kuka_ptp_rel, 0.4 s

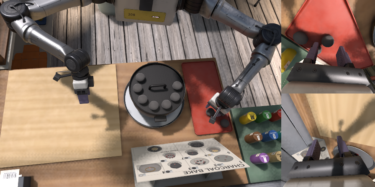R joints 101 54 -97 118 -110 71 -32, 546 -229 199, 52 9 -85, -83 -14 -53, 50. L joints 95 63 -106 101 90 -78 -3, 506 388 72, 0 0 -100, -64 -77 0, 54. Torso joints 424. Base. Camera 859 -19 1075, -37 3 -93, -7 100 6

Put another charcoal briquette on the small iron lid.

L: PTP_REL {A1 -0.59, A2 -0.06, A3 -0.11, A4 -0.23, A5 -0.33, A6 0.58, A7 -0.09}
